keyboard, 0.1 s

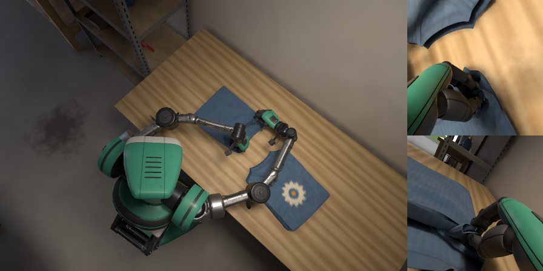R 297 1236 497, -37 87 32, -48 -48 74, 0, tips 16 44 122, 22 60 126, 5 59 126, -13 52 122, -28 53 109. L 160 1230 352, -36 88 32, -79 -47 40, 0, tips 17 -48 121, 22 -61 126, 4 -57 125, -13 -53 122, -28 -54 109. Base. Camera 2077, 0 95 31, 100 0 0

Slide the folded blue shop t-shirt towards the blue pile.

R> d1 f2 s1 middle 0 -1 0 L> d1 f2 s1 j1
